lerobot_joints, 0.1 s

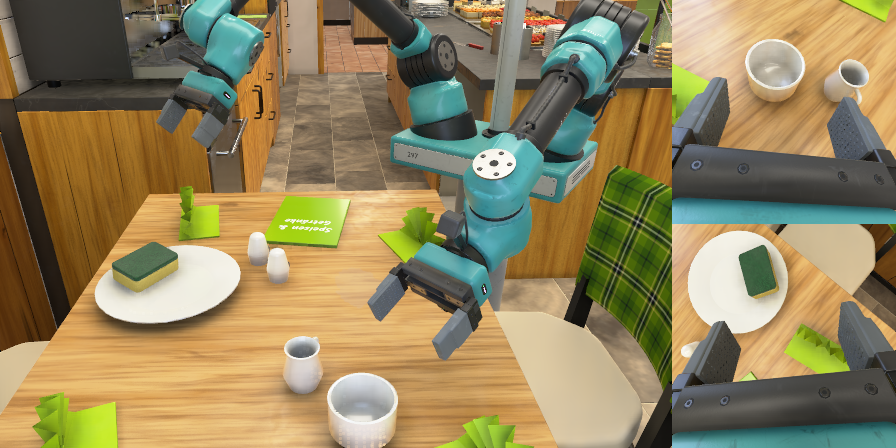R joints 3 42 76 129 -21 32, 818 -262 1006, 71 -7 -70, -5 -100 6, 94. L joints 6 62 55 71 6 82, 929 278 889, 88 -16 -44, -19 -98 -2, 94. Camera 1418 538 1305, -71 -54 -45, -60 80 -1
{"right_j1.pos": 3.1, "right_j2.pos": 41.9, "right_j3.pos": 76.1, "right_j4.pos": 129.3, "right_j5.pos": -20.5, "right_j6.pos": 31.6, "right_grip.pos": 100, "left_j1.pos": 6.4, "left_j2.pos": 61.5, "left_j3.pos": 54.9, "left_j4.pos": 71.3, "left_j5.pos": 6.1, "left_j6.pos": 82.2, "left_grip.pos": 100}

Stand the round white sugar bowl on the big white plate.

{"right_j1.pos": 3.1, "right_j2.pos": 41.9, "right_j3.pos": 76.1, "right_j4.pos": 129.2, "right_j5.pos": -20.5, "right_j6.pos": 31.6, "right_grip.pos": 99, "left_j1.pos": 5.4, "left_j2.pos": 62.7, "left_j3.pos": 52.8, "left_j4.pos": 71.7, "left_j5.pos": 2.0, "left_j6.pos": 84.0, "left_grip.pos": 100}
